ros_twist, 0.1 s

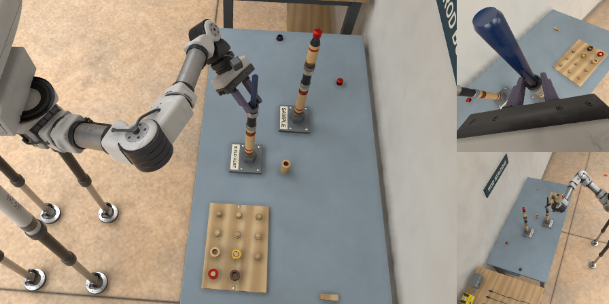R 778 101 306, 58 -47 -67, -63 -77 -1, 32. Base. Camera 725 -598 1267, -1 49 -87, 100 2 0

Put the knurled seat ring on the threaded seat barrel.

twist: {linear: {x: 0.000, y: 0.000, z: 0.000}, angular: {x: 0.00, y: -0.04, z: -0.02}}
gripper: {position: 0.043}
cmd_vel: {linear: {x: 0.000, y: 0.000}, angular: {z: 0.00}}
